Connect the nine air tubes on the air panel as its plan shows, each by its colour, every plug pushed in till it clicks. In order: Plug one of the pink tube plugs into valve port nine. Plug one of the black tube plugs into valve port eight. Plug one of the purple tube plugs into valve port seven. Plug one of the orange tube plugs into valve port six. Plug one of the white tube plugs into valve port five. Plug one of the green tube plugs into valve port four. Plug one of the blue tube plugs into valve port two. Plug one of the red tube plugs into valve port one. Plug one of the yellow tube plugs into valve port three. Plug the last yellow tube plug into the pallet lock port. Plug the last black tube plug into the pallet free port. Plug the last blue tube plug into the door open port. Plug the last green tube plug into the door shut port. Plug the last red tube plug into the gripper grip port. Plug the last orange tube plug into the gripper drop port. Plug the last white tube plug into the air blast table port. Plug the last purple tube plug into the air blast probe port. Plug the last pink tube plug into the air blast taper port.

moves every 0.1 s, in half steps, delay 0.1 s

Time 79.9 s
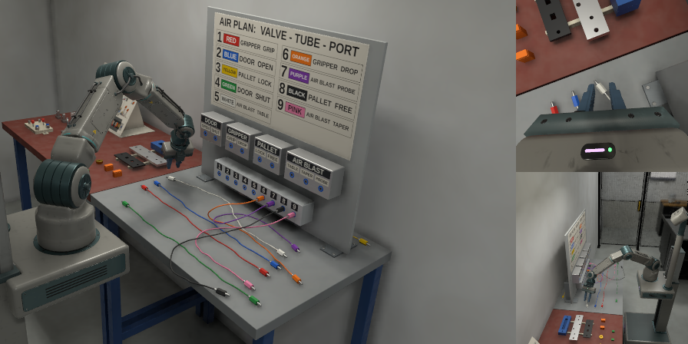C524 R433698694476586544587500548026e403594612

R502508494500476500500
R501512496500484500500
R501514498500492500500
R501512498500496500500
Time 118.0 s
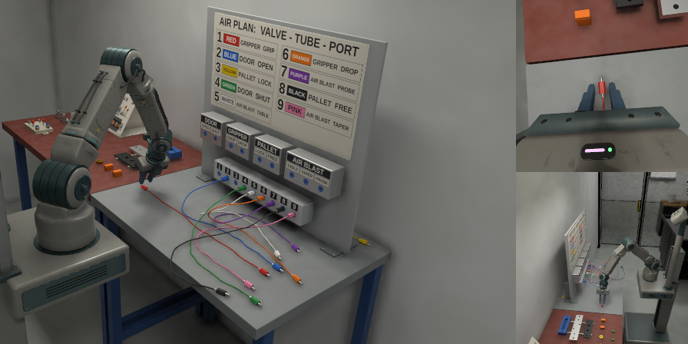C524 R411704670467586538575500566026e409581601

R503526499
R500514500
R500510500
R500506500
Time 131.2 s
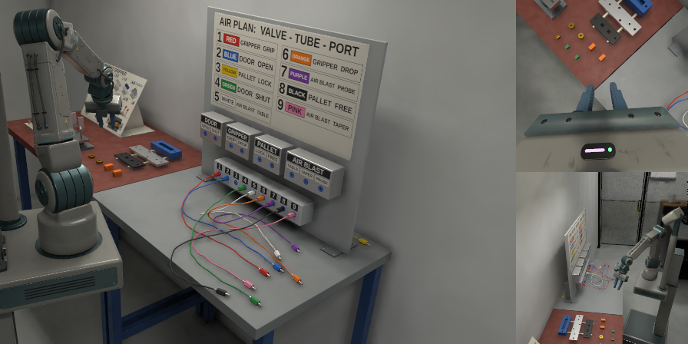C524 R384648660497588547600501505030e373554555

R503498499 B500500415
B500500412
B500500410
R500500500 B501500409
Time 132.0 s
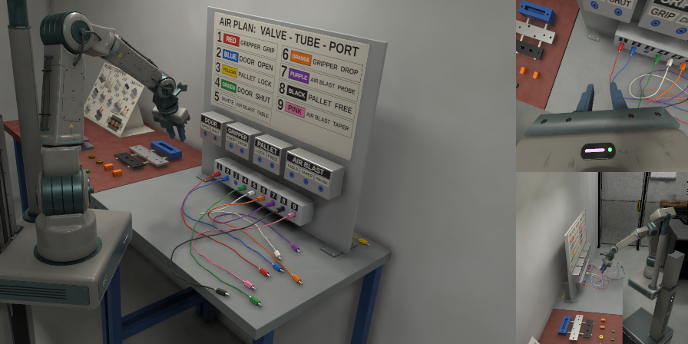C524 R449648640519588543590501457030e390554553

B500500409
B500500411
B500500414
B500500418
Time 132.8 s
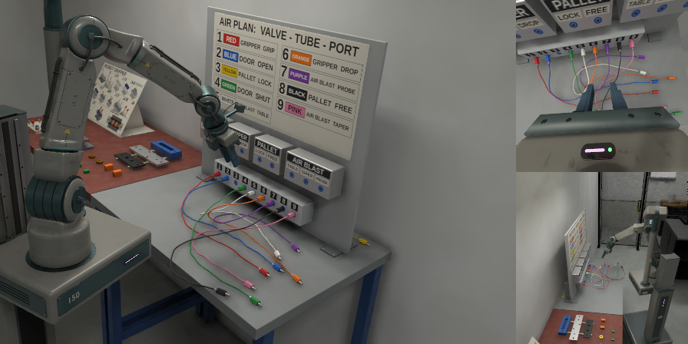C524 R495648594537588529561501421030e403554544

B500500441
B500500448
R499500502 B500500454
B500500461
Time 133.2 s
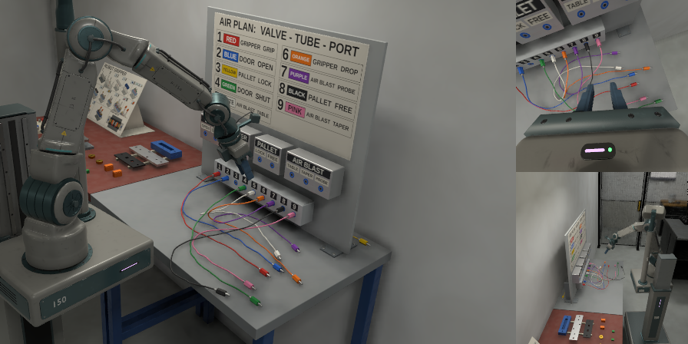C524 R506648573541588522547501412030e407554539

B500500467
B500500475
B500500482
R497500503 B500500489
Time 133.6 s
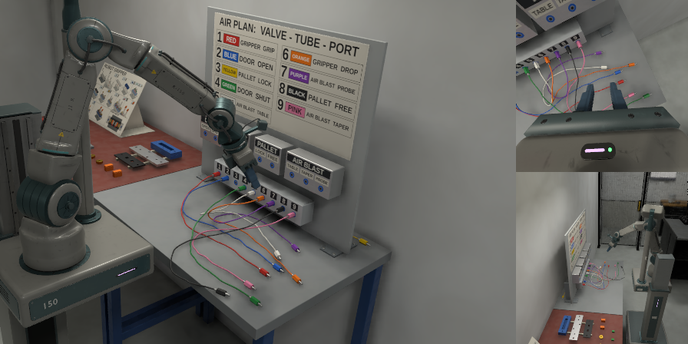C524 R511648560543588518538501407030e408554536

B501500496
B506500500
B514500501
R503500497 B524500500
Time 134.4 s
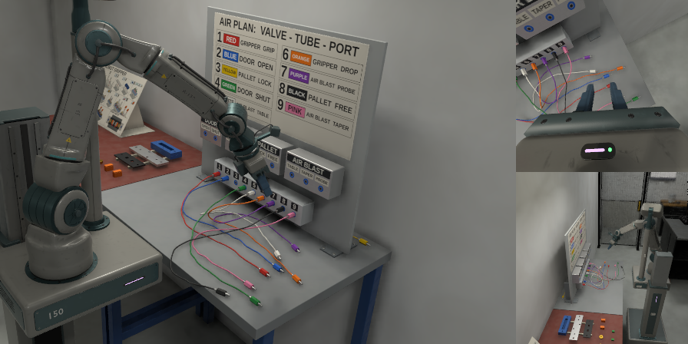C524 R520648549544588517536501407030e417554526

B563500499
B568500500
B571500500
B574500500
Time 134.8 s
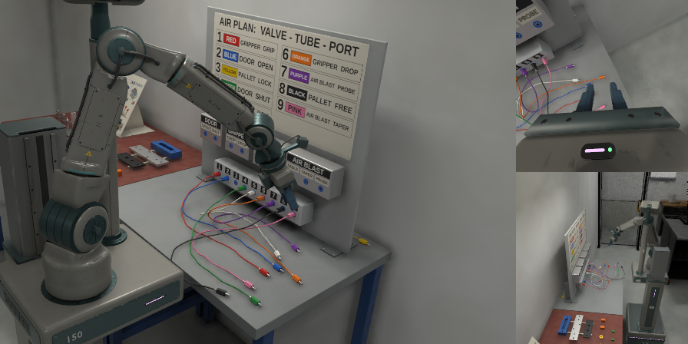C524 R537648531544588517536501407030e434554508

B575500499
B576500499
B574500499
B572500500
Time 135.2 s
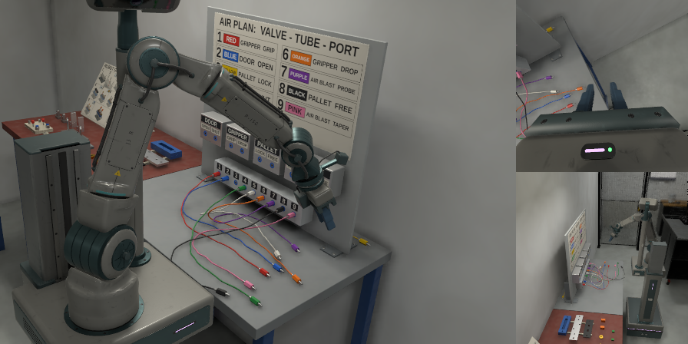C524 R558648509544588517536501407030e455554486

B568500500
B563500500
B556500500
B549500500
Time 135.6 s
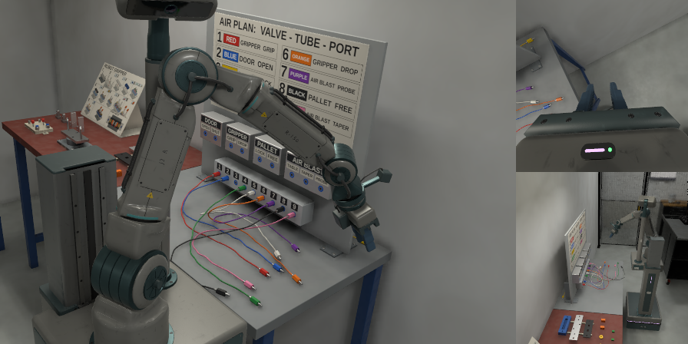C524 R577648488544588517536501407030e474554466

B542500500
B534500500
B524500500
B514500500
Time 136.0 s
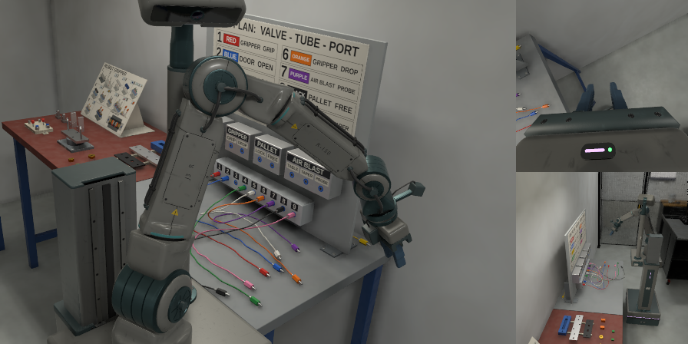C524 R589648475544588517536501407030e486554453

B506500501
B505500507
B510501517
B518501530
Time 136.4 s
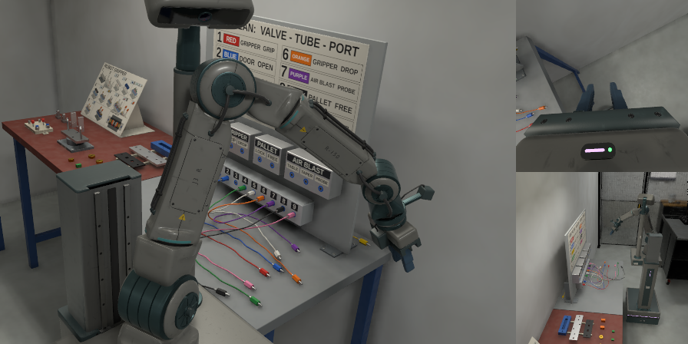C524 R592648473544588518536501407030e489554450

R500500500 B524501541
B530502550
R499500502 B536502560
R499500502500498500500 B541503568
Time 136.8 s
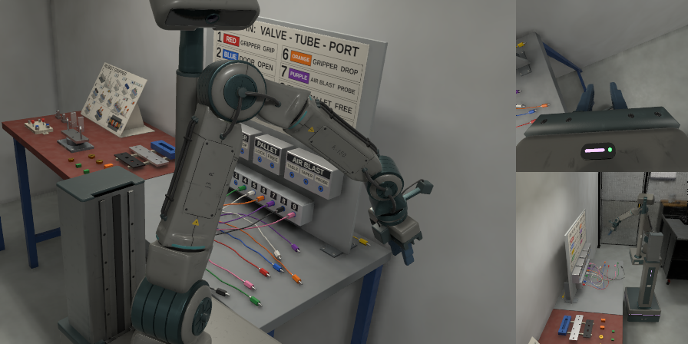C524 R593648481542588522546501411030e493554447

B545503573
B548504580
B550504582
B551504585
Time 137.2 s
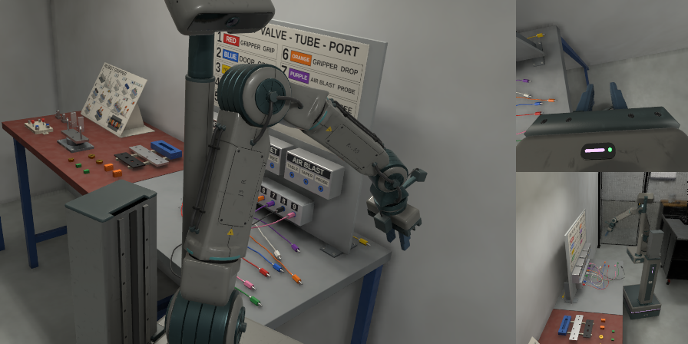C524 R594648496536588530564501423030e504554443

B551504584
B550504584
R499500502 B549504582
B546504577
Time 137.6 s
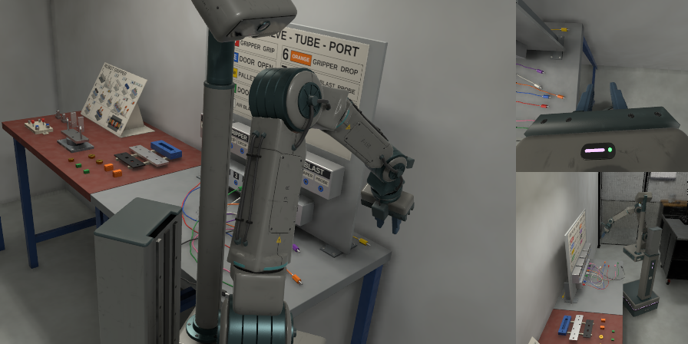C524 R592648514528588538580501440030e517554440

R500500500 B543504571
B538503563
B534502553
B528502543
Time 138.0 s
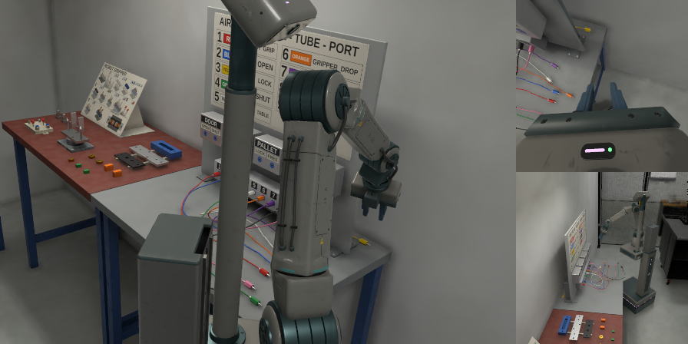C524 R586648529519588543591501458030e528554441

B521502534
R501500498 B514501524
B507501513
R503498499500502500500
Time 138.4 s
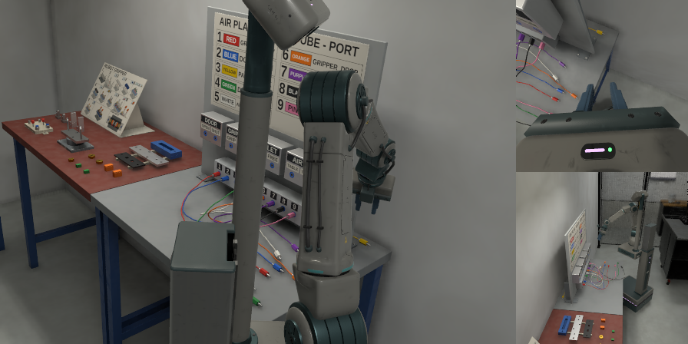C524 R583648535515588545595501468030e534554442

hold
hold
hold
hold
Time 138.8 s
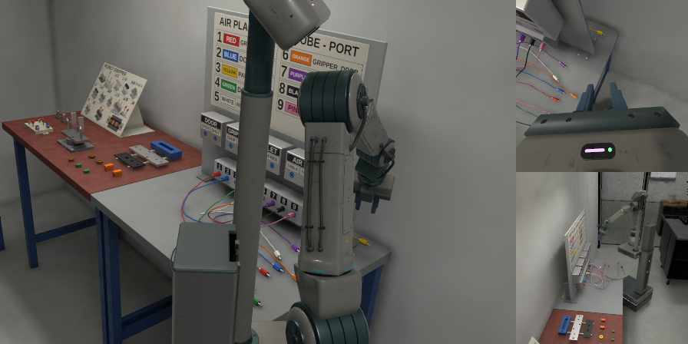C524 R583648535515588545595501467030e534554442

hold
hold
hold
R501502503
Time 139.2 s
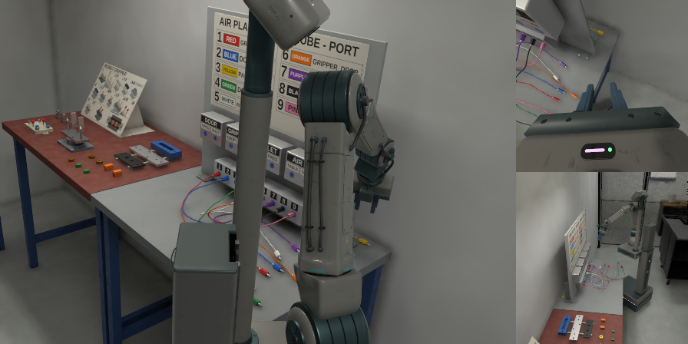C524 R582648536515588545595501468030e534554442

R504508514
R508518530500498500500
R516534552502490501500
R523546567504482499500
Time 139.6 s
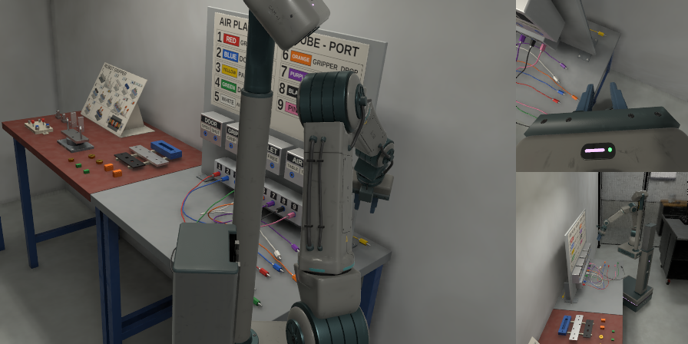C524 R583649538514588545595501468030e534555446

R530554572506472500500
R529556569506464500500
R530558566508460501500
R533560562509458499500
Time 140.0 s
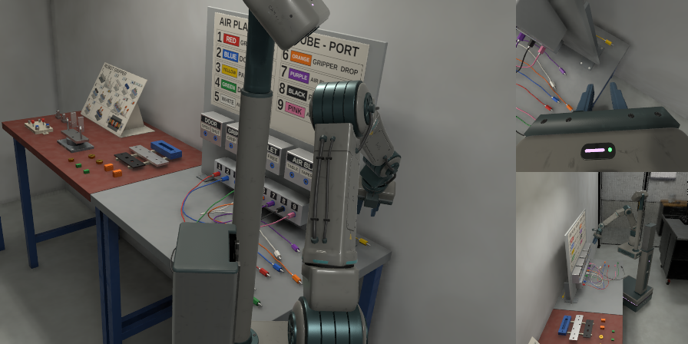C524 R588660552506587549599502485030e543562460

R536560561509458499500e576558561
R534560561508460501500
R532562560508460501500
R533564556508460501500
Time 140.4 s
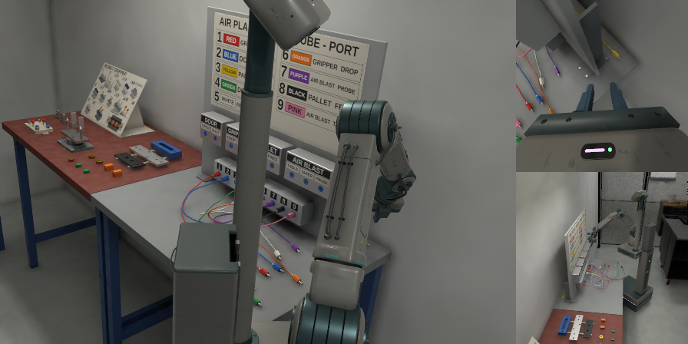C524 R595672564492584553599502513030e558574472

R537562553508460501500
R535560550506462500500
R533556545506472500500
R529550540504482499500
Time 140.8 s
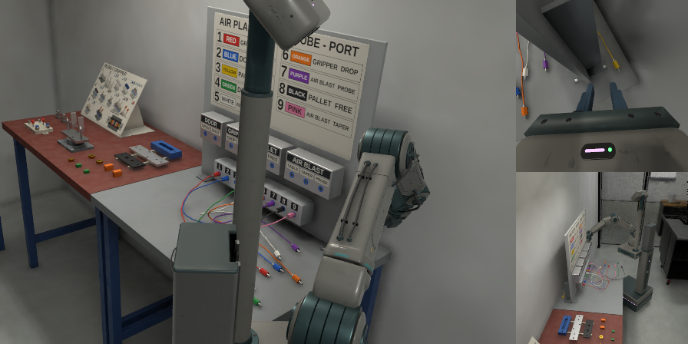C524 R602685575477582552592501539030e573590482

R523536531
R516524522
R507512511
hold
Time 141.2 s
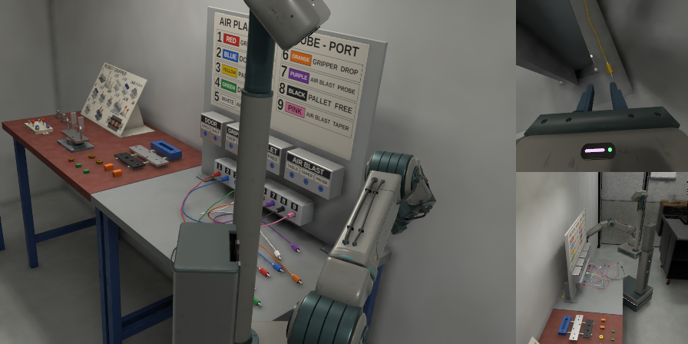C524 R607693582473581552588500547030e579603487

hold
hold
hold
R498508506502504501504
R495518513506508502500
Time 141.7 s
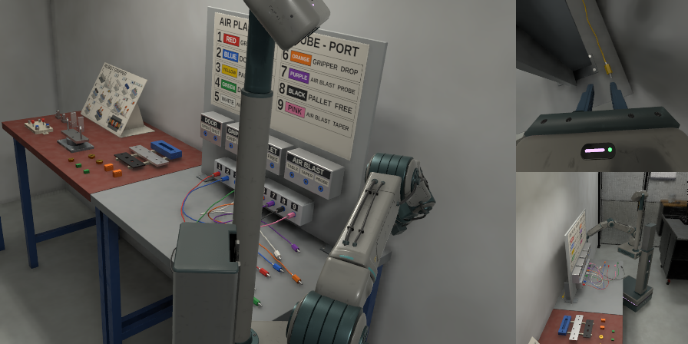C524 R607693582473581552589500547030e579604487

R492530523509516505500e497514508
R492534529513524505500
R492534535515528505500
R494534536515526505500
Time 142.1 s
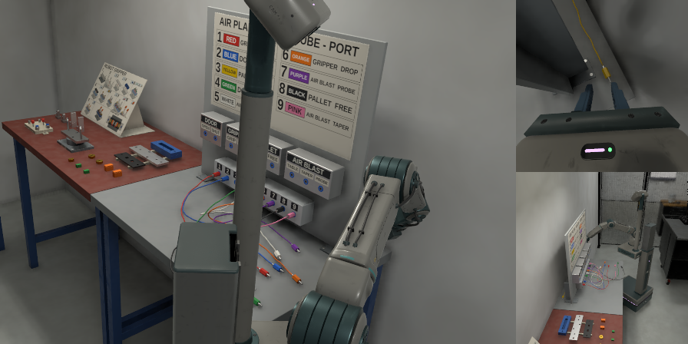C524 R606699586477577559593500537034e579606488

R496536535511520504500
R496534535508514503500
R496526530
R496518524
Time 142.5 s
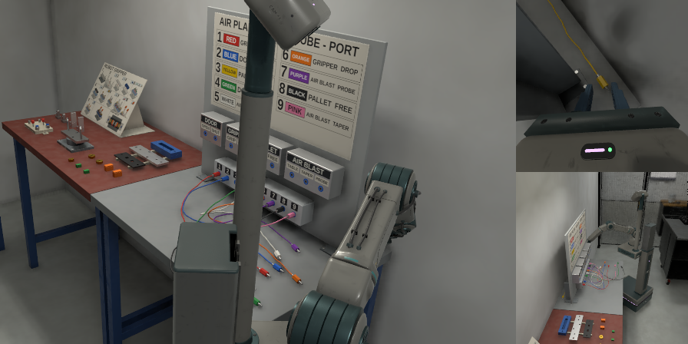C524 R605706594484572568597500523034e581612490

R500510513502500501500
hold
hold
hold
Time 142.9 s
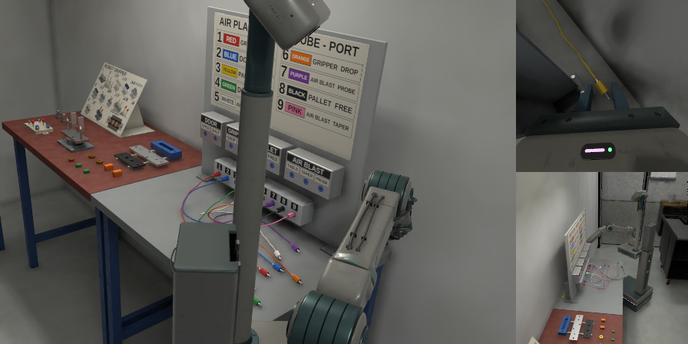C524 R605709597484571569597501522034e581617492

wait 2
R501500503
R502502507501502498500
R500504511
R499506510
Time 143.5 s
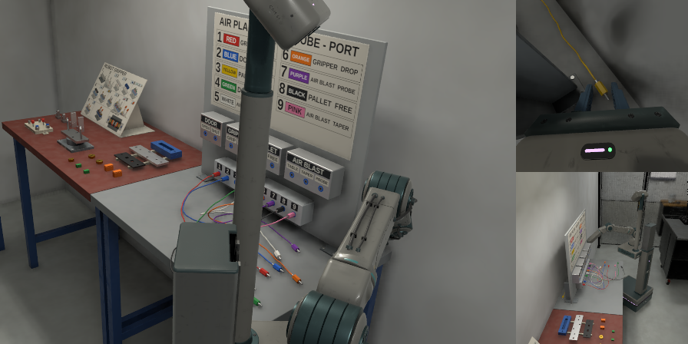C524 R605709598485571569598500522034e581617492

R498506506
R499506502
R500504500
R501504498
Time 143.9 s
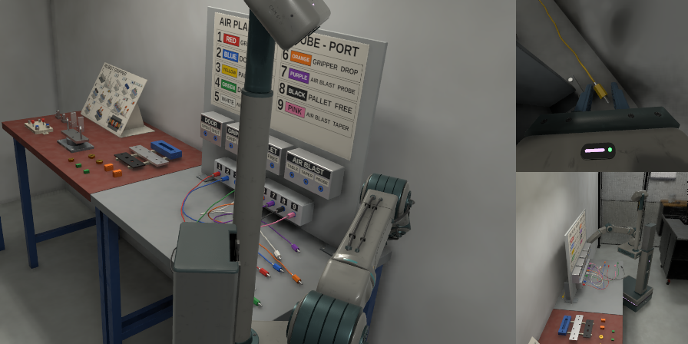C524 R605710599485571569598500521034e580619493

R501506498
R501506498
R500508500
R500500500 B500500500
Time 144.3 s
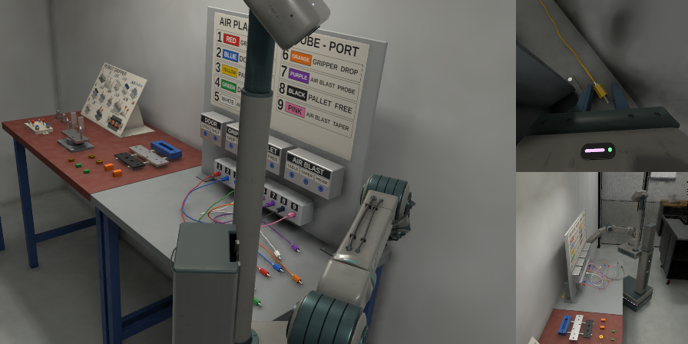C524 R605710599485570570598500521034e580620493

hold
hold
hold
hold
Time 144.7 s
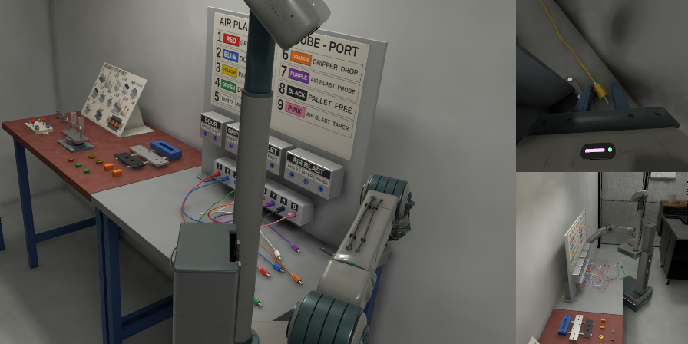C524 R605710599485571569598500521034e580619493

hold
R499500497500498500466
R499500497497498501500
hold
hold
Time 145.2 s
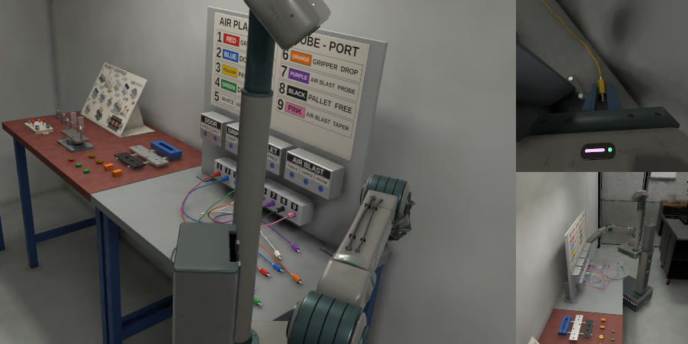C524 R605710599484571568597500522015e580619493

hold
R500500500
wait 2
R508492490
R515482480
R527468465
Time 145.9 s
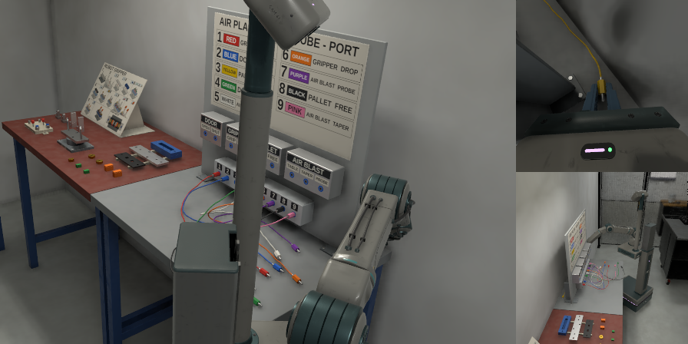C524 R606709598484571568597500522015e580619493

R534458452
R544446441
R549438432
R545426431
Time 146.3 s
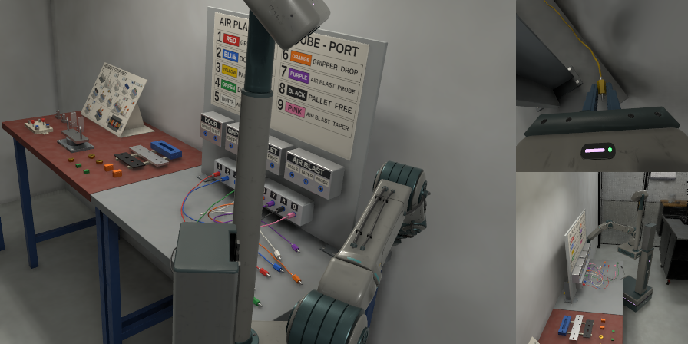C524 R613700588484571569598500522015e585609487

R538416435e504424453
R525406441500496500500e492424455
R516400448500494500500e485428457
R508394452500490500500e484432456
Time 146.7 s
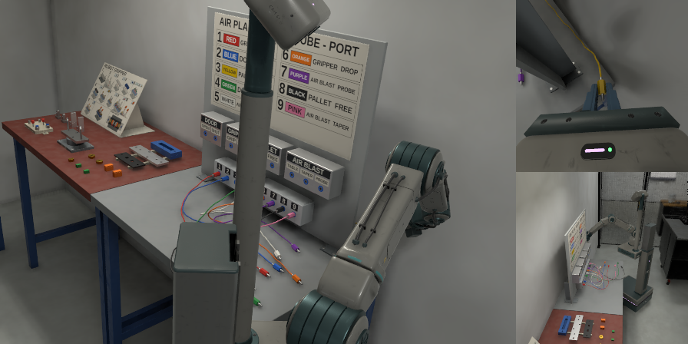C524 R620683575484571569597500523015e586594477

R505392455499490502500e482438455
R504392457499490502500e482444455
R504392457501488503500e481448457
R503392456502488501500
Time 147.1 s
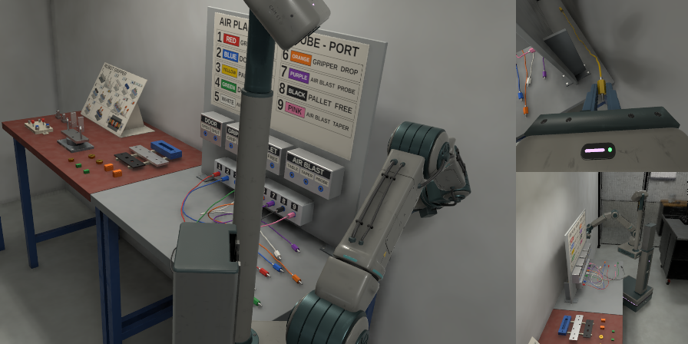C524 R621662566479571567595500530015e583581468

R503392456500488500500
R502392458500490500500
R504392457499490502500
R504392457501488503500
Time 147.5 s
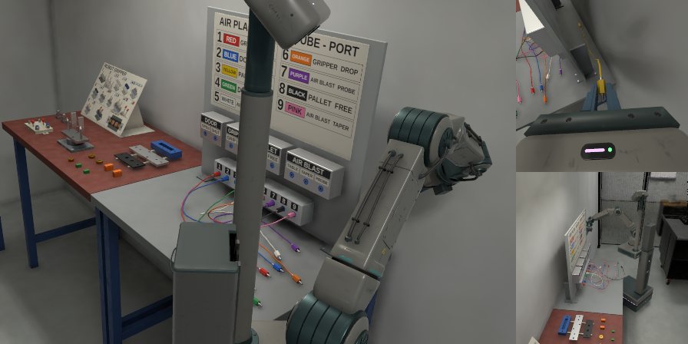C524 R621640557474570566593500537015e579571459

R503392456502488501500
R503392456500488500500
R499392455500488500500e486480472
R491396452501486503500e486482474
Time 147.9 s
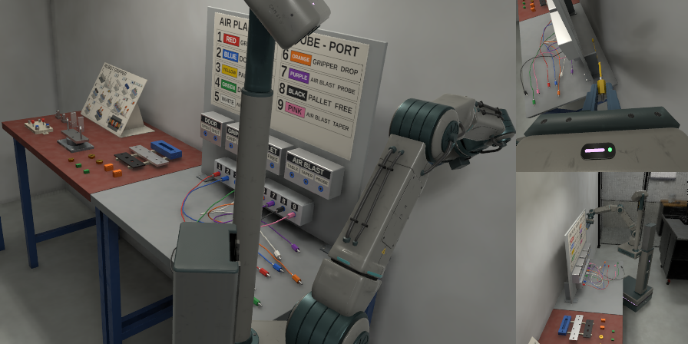C524 R622618548468570564590500544015e577565451

R478400448501484503500
R464406441501480503500
R448416437502478501500
R431432436502478501500
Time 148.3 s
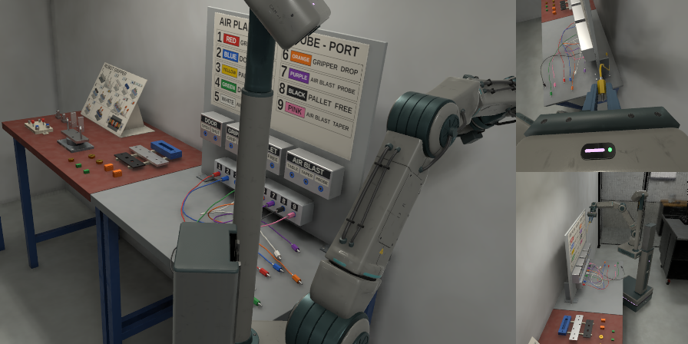C524 R617598537460569560584501555015e574561445

R419446436499478502500
R409460434499478502500
R403474437501478503500
R396486438501476503500
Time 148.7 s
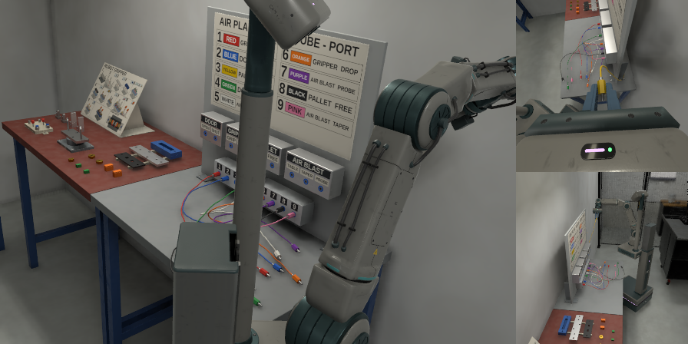C524 R600588525452569554575500566015e565554435

R394492440499476502500
R395496442500478500500
R395496442502478501500
R396494440501480503500
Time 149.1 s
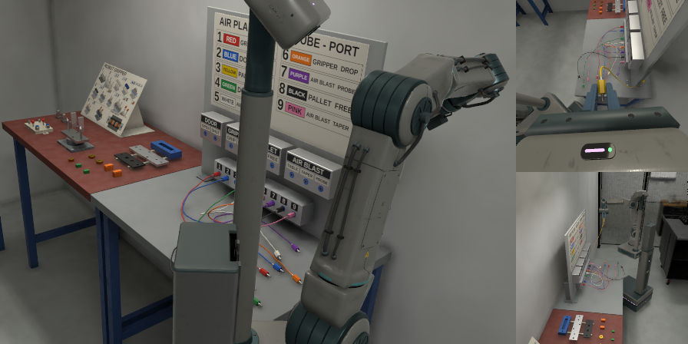C524 R579586513443568547564500577015e552549423

R398494441499482502500
R401494444499486502500
R406494446500490500500
R419496453500494500500
